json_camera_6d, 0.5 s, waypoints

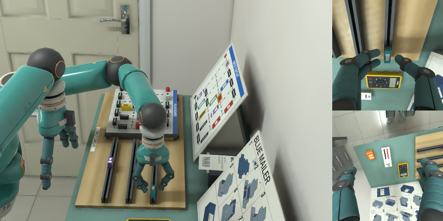R -239 113 1014, -2 85 52, 16 -51 84, 126, tips 0 -75 146, 12 74 147, -12 74 147. L -37 216 1310, -1 86 51, 100 2 -1, 29, tips 0 24 146, 12 -23 147, -12 -22 147. Base. Camera 931, 2 -85 -52
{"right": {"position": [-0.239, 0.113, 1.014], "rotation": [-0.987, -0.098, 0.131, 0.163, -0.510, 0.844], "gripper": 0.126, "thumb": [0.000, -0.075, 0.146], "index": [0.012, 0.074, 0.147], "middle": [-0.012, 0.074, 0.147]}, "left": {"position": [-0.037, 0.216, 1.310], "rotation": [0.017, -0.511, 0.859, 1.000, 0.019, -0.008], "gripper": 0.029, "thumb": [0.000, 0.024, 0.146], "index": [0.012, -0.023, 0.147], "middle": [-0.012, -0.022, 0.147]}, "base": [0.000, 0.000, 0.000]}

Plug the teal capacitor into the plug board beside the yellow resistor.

{"right": {"position": [-0.239, 0.113, 1.014], "rotation": [-0.987, -0.098, 0.131, 0.163, -0.510, 0.844], "gripper": 0.126, "thumb": [0.000, -0.075, 0.146], "index": [0.012, 0.074, 0.147], "middle": [-0.012, 0.074, 0.147]}, "left": {"position": [-0.037, 0.222, 1.314], "rotation": [0.017, -0.510, 0.860, 1.000, 0.019, -0.008], "gripper": 0.000, "thumb": [0.000, 0.012, 0.145], "index": [0.012, -0.012, 0.146], "middle": [-0.012, -0.012, 0.147]}, "base": [0.000, 0.000, 0.000]}
